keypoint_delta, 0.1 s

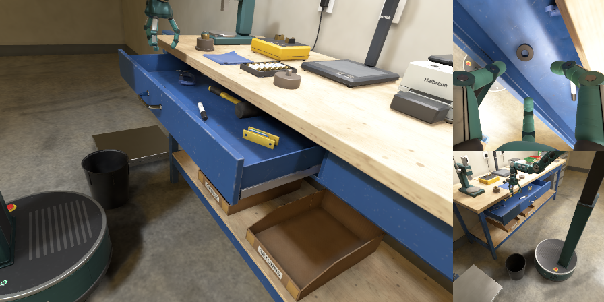R -231 206 1083, 0 100 0, 82 0 -57, 78, tips 0 -48 153, 41 23 153, -41 23 153. Camera 1138, 5 51 86, 100 -9 0

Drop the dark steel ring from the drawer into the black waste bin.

R501520500496501504504501498t500499500i500501500m499500500
